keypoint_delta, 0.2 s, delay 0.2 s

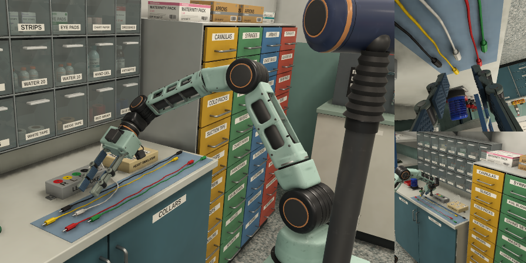R -267 476 1004, -43 65 -62, 82 0 -57, 41. Base. Camera 1431, 2 29 96, 100 -6 0

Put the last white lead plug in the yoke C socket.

R499504497 B500500500
